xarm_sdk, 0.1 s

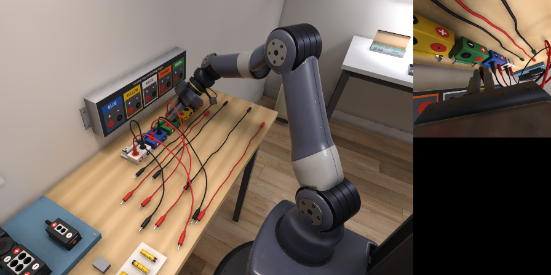R 603 -105 71, 38 58 -72, -84 55 0, 10. Base. Camera 146 486 625, 35 -67 -66, -86 -51 7
arm.set_servo_cartesian([603.4, -104.8, 70.9, -179.7, 44.2, -123.0])
arm.set_gripper_position(80)
base.move(0.0, 0.0, 0.0)

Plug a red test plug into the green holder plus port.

arm.set_gripper_position(0)
